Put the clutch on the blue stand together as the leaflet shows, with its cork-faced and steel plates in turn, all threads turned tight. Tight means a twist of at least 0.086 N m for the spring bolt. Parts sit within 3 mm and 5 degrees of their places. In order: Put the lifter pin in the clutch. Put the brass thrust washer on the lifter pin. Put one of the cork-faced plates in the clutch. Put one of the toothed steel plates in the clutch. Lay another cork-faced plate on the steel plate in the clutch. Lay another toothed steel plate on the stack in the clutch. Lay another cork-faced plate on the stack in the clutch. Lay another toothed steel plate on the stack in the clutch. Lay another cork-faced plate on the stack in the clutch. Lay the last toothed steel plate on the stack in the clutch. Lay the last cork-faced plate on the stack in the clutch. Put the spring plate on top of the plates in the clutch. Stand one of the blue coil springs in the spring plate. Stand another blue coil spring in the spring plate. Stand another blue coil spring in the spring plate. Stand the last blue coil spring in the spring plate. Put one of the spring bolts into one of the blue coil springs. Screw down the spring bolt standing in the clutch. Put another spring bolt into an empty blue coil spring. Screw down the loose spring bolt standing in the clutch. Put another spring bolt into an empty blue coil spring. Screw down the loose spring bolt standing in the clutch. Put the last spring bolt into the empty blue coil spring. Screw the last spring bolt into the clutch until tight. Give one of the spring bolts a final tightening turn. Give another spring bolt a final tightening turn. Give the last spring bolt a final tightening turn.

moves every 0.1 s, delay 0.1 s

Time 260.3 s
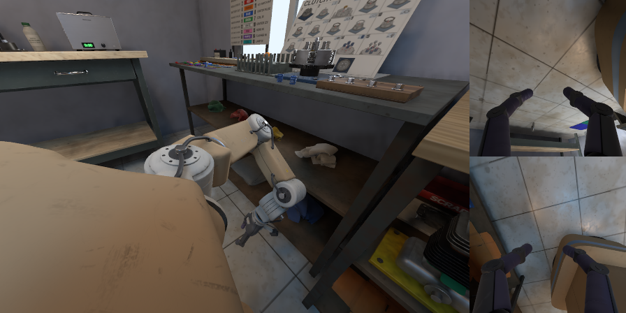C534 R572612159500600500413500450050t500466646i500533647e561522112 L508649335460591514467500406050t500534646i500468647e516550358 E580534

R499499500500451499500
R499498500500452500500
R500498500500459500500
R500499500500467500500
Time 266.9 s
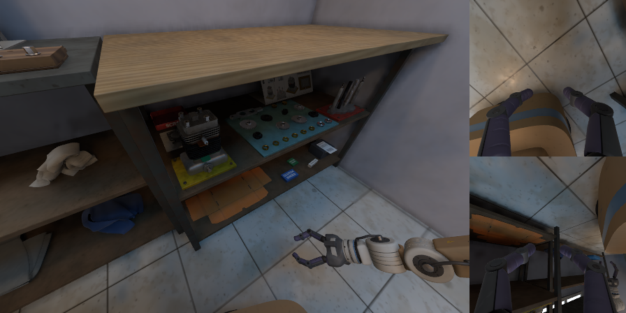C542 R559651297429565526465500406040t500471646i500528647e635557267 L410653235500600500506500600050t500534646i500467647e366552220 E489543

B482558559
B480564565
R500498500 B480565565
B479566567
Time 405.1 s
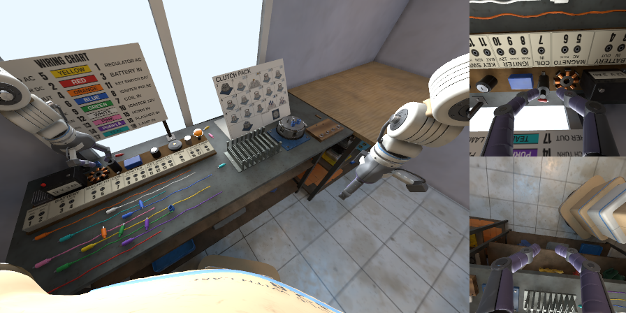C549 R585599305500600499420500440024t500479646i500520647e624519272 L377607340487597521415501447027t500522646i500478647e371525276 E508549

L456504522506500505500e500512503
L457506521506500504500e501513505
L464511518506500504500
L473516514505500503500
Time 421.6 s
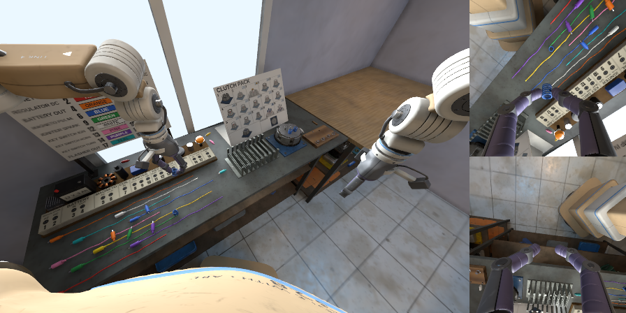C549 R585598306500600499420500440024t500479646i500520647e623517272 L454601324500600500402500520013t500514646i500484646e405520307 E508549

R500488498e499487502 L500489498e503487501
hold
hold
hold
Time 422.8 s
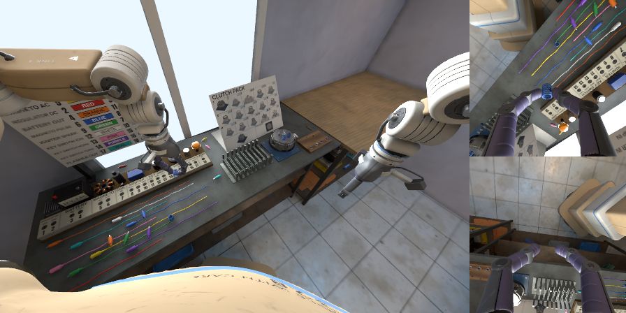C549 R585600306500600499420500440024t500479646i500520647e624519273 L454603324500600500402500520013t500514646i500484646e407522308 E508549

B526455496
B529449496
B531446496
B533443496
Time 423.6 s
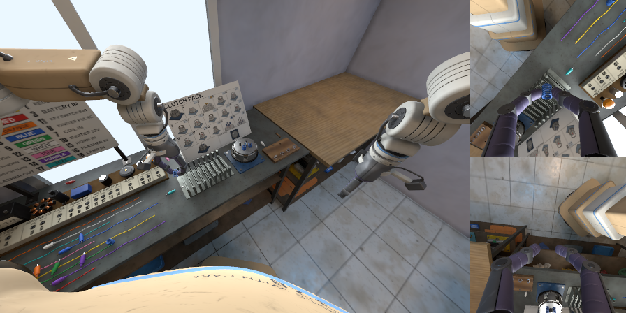C549 R585599306500600500420500440024t500479646i500520647e623519273 L454603324500600500402500520013t500514646i500484646e406522308 E508549

B532444496
B530447497
B527453497
B524458497
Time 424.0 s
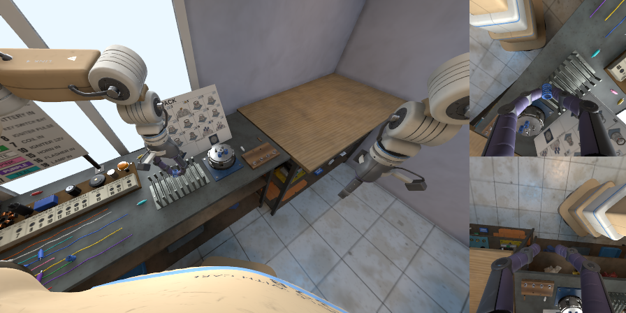C549 R584600306500600500420500440024t500479646i500520647e622519273 L453603324500600500402500520013t500514646i500484646e405522307 E508549

B520465497
B516473498
B511480499
B506489499
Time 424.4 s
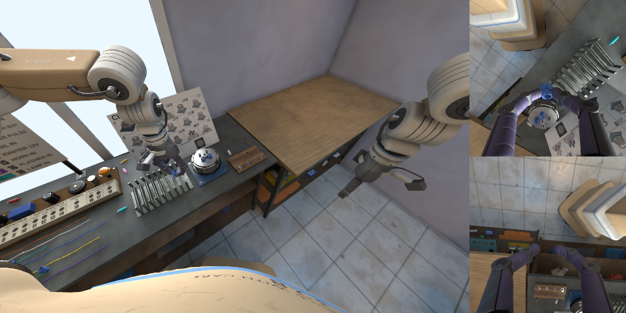C549 R584600306500600499420500440024t500479646i500520647e622519272 L453603324500600500402500520013t500514646i500484646e404522307 E508549

hold
hold
hold
hold
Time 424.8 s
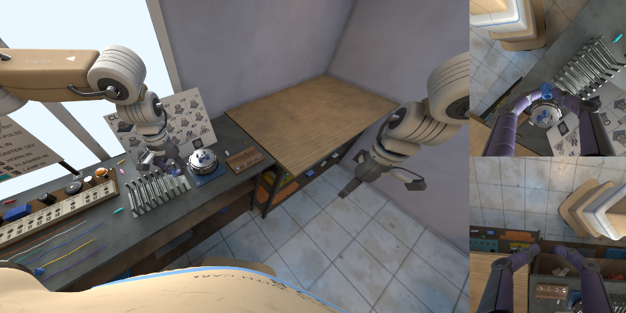C549 R585599306500600500420500440024t500479646i500520647e623519273 L454603324500600500402500520013t500514646i500484646e406522308 E508549

hold
hold
hold
L502502509503500499500e504498501
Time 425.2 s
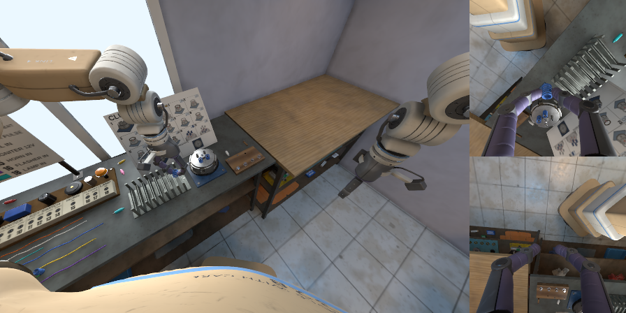C549 R585600306500600499420500440024t500479646i500520647e623519273 L454603324500600500402500520013t500514646i500484646e405522307 E508549

L506506520507500499500e507494502
L510511533510500498500i500506498e511497504
L513514544514500497500t500495498i500507497
L514516549516500497500t500494498i500509497
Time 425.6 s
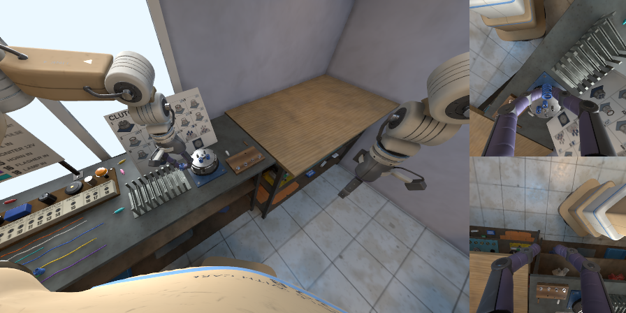C549 R585600306500600500420500440024t500479646i500520647e623519273 L458608338503599513402500520013t500514646i500484646e410521309 E508549

L514517549516500497500i500510496
L514517549516499496500t500493497i500511496
L514517550517499496500t500492497i500512496
L512515544516500497500e515517506
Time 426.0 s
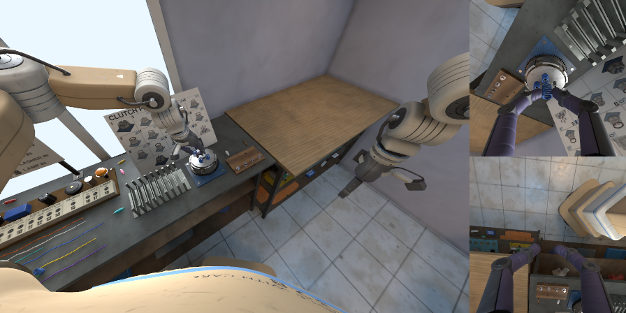C549 R585599306500600500420500440024t500479646i500520647e623519273 L464615360507594534402500519012t500513646i500485646e416529312 E508549

L510515536514500497500
L506516523509500498500
L502516509
L501510501
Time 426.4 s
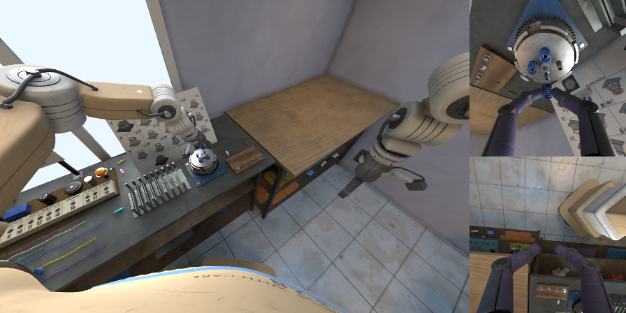C549 R584599306500600500420500440024t500479646i500520647e623519273 L467621371508589545402500519012t500513646i500485646e419534313 E508549

Lt500493497i500510496
Lt500496499i500506498
Lt500497499i500505499
L499499499
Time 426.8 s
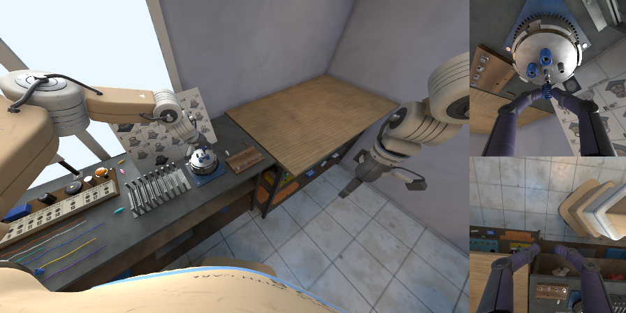C549 R585599306500600500420500440024t500479646i500520647e623519273 L467623371509588546402500519012t500514646i500484646e420536313 E508549

Li500505498
hold
hold
hold
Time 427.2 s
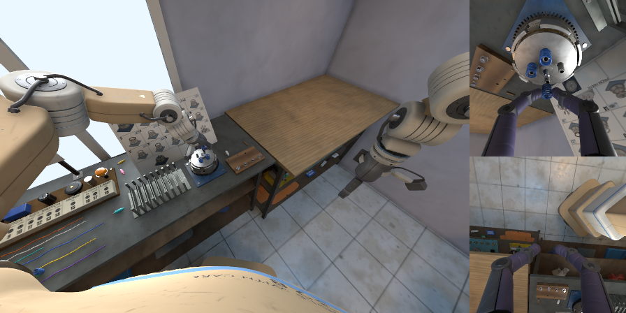C549 R585599306500600499420500440024t500479646i500520647e623519273 L467624372509588546402500519013t500514646i500484646e420536313 E508549

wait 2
L499498497
L498499496
L498502497
L499506499
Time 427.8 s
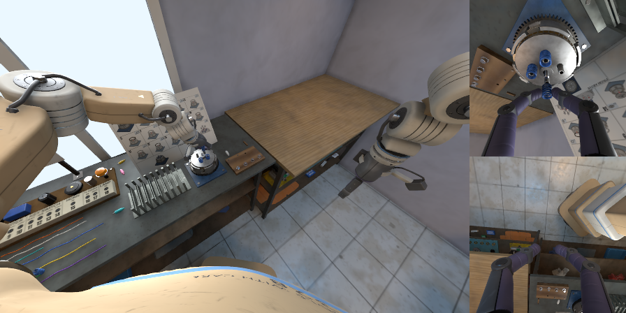C549 R584599306500600499420500440024t500479646i500520647e623519273 L467624371509588546402500519013t500514646i500484646e419536313 E508549

L500508499
L500509499
L499509499
L499509498
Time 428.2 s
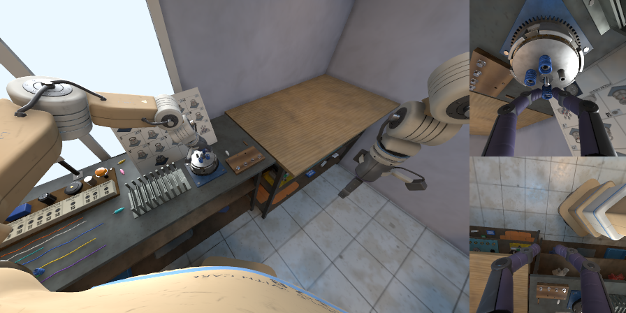C549 R584599306500600499420500440024t500479646i500520647e623519273 L467628371509588546402500519013t500514646i500484646e420539313 E508549

hold
Lt500496498i500506498
Li500505498
hold
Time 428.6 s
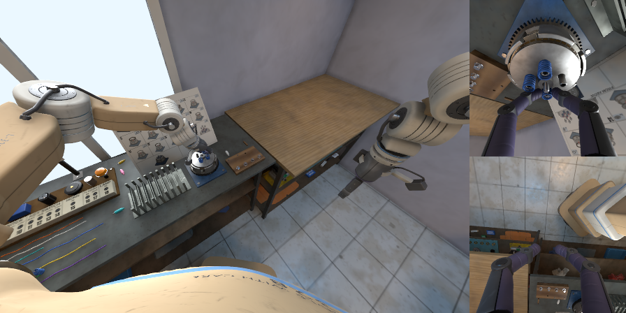C549 R584599306500600499420500440024t500479646i500520647e623519273 L467630371509588546402500519013t500514646i500484646e420540313 E508549

Lt500497499i500504499
Lt500499500i500501500
Lt500501500i500499500
Lt500503500i500497500
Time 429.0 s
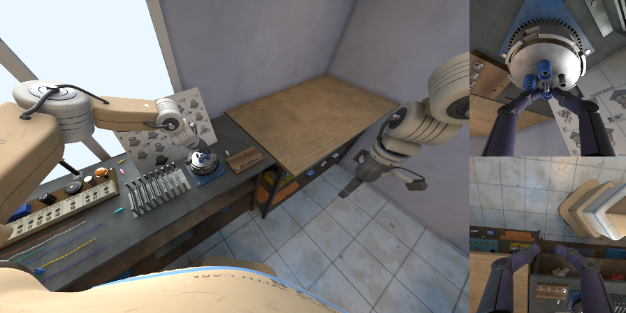C549 R585599306500600499420500440024t500479646i500520647e623519273 L467630371509588546402500519014t500514646i500483646e420540313 E508549

L500499499t500504500i500496500
hold
Lt500504500i500499500
hold
L499497499
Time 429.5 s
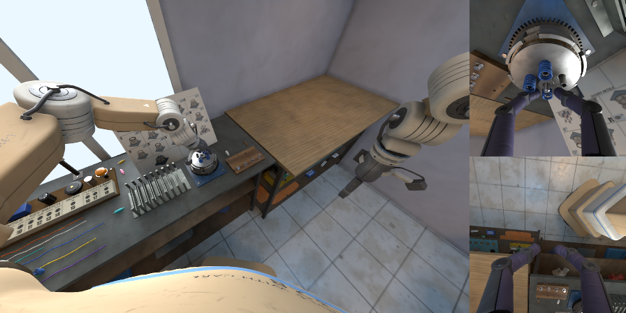C549 R585599306500600499420500440024t500479646i500520647e623519273 L467630371509588546402500519023t500520646i500480646e420540313 E508549

L499487499
L499476496t500502500i500498500
L497472483495498500500
Re499502502 L495474468490496501500e497478499
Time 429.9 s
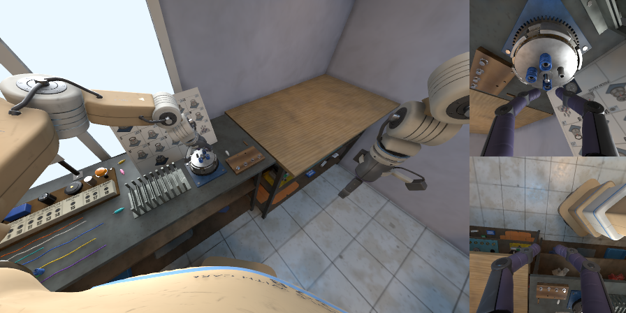C549 R584599306500600499420500440024t500479646i500520647e623519273 L467622368509589544402500518026t500522646i500479646e418535313 E508549

L493477456486494502500e499479499
L492481448483493502500e497482498
L492484445482493502500e498485498
L492484446482494502500e499479497
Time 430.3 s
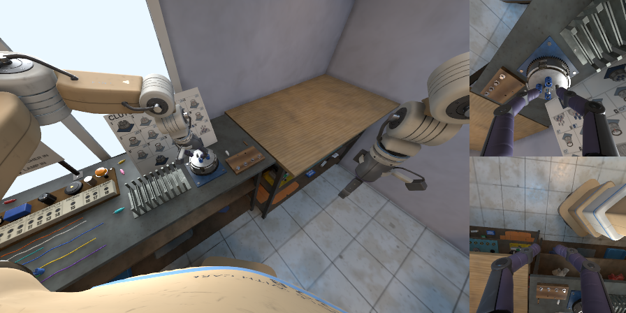C549 R585599306500600499420500440024t500479646i500520647e623519273 L464614347504597524400502509027t500522646i500478646e415527312 E508549

L492486450483494502500e501474496
L492488455485494502500e501479496
L494490465488495502500e501486497
L496493475491497501500e503490498
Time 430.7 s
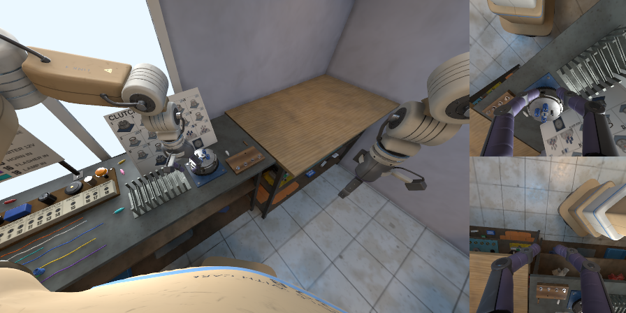C549 R585599306500600499420500440024t500479646i500520647e623519273 L461610329500600505400500501027t500522646i500478646e414518310 E508549

L498496486e502493499
L499498495497500500500
L499499498
hold
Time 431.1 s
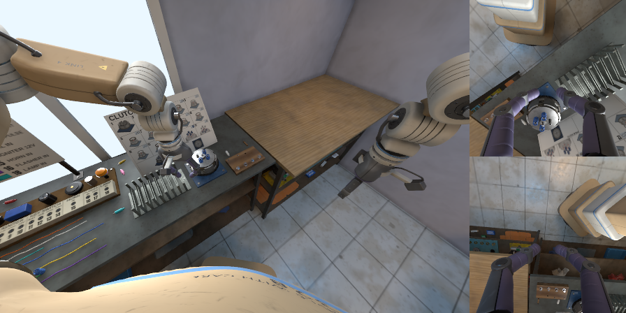C549 R585600306500600499420500440024t500479646i500520647e623519273 L460609325500600500400500500027t500522646i500478646e414516309 E508549

hold
hold
L499499499
hold
L498499499
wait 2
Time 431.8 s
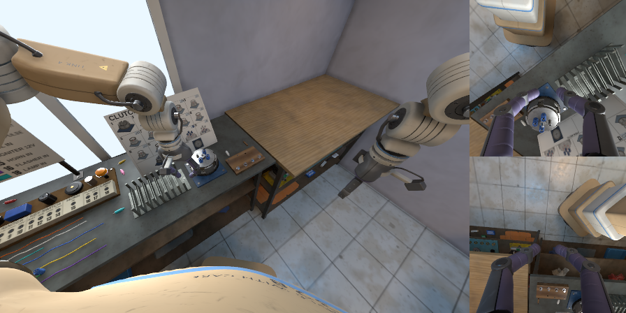C549 R585600306500600499420500440024t500479646i500520647e623519273 L460609325500600500400500500027t500522646i500478646e414517309 E508549

L500498499
B498500504
B493501517
B486503533
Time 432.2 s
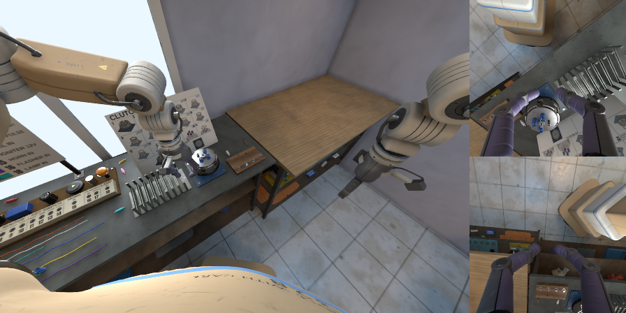C549 R584600306500600499420500440024t500479646i500520647e622519272 L460609325500600500400500500027t500522646i500478646e413516309 E508549

B480505548
L497499497 B476506559
B472506566
B473505564
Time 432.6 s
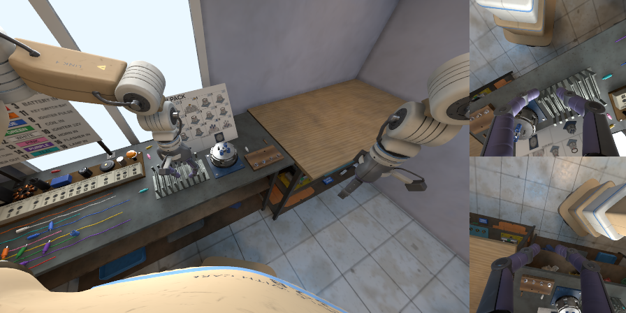C549 R585599306500600500420500440024t500479646i500520647e624519272 L460609325500600500400500500027t500522646i500478646e414516309 E508549

B475505559
B480505548
B487503532
B494501514
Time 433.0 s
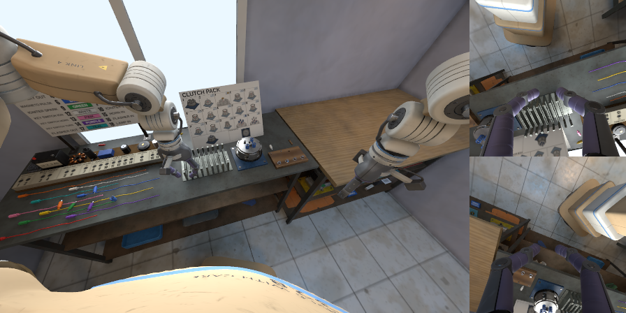C549 R585599307500600500420500440024t500479646i500520647e624519274 L460609326500600500400500500027t500522646i500478646e415517310 E508549

hold
hold
hold
hold
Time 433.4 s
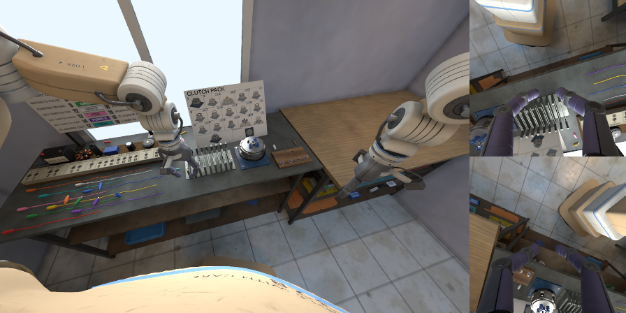C549 R584600306500600499420500440024t500479646i500520647e623519273 L460609325500600500400500500027t500522646i500478646e414517309 E508549

hold
hold
hold
L487504499
L473509499
